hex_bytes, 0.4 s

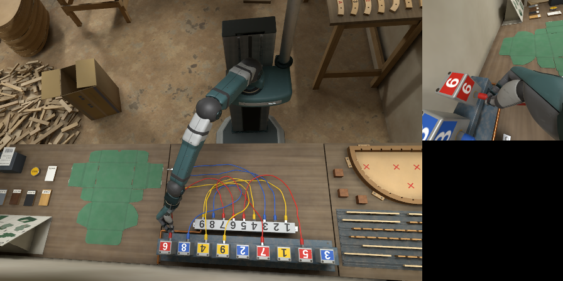R -357 1234 70, 24 62 -75, -92 39 3, 0, tips 13 40 125, 16 55 127, 6 44 66. Base. Camera 1388, -13 92 37, 99 14 0

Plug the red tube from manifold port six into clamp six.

79C8217927ED81B806FFF80080080080080080080080E7D2803800804
